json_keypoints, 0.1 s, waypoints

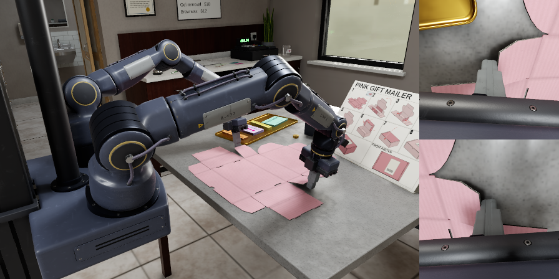R 647 -188 17, 0 21 -98, 1 -98 -21, 0. L 643 199 20, 0 -21 -98, 1 -98 21, 0. Base. Camera -94 -783 545, 48 79 -37, 84 -53 -4
{"right": {"points": [647.5, -212.4, 134.3, 647.1, -177.9, 18.9, 647.4, -197.5, 14.8]}, "left": {"points": [643.2, 224.1, 137.8, 643.5, 189.2, 22.6, 643.2, 208.8, 18.4]}, "base": [0.0, 0.0, 0.000]}

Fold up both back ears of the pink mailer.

{"right": {"points": [647.3, -212.1, 134.8, 647.0, -178.4, 19.2, 647.3, -198.2, 15.1]}, "left": {"points": [642.6, 207.0, 161.2, 643.4, 173.0, 45.6, 643.1, 192.6, 41.6]}, "base": [0.0, -0.3, 0.000]}
